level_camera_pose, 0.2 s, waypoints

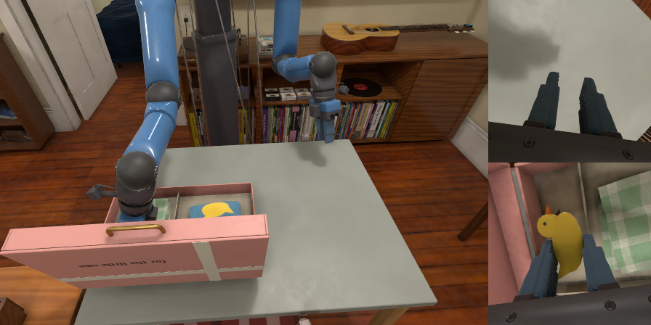R -277 587 362, -27 95 -13, -7 11 99, 31. L 251 550 712, 14 94 -32, 37 -34 -86, 26. Base. Camera 662, -1 68 74, 100 2 0
R431647340473595487493511599031 L563638428514594468537466414026 B500500500

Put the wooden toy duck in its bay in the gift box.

R430650339473596489493509599028
